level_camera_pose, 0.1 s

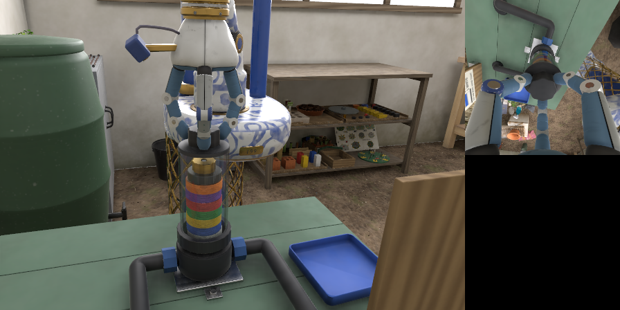R -36 154 473, -1 100 0, -8 0 100, 40, tips 0 -28 146, 25 14 146, -25 14 146. Base. Camera 386, 1 37 93, 100 -3 0
R491539368499600500492500600040t500500500i500500500m500500500 B500500500

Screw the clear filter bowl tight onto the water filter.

R491538368499600500493500600024t500512496i486492494m515492493
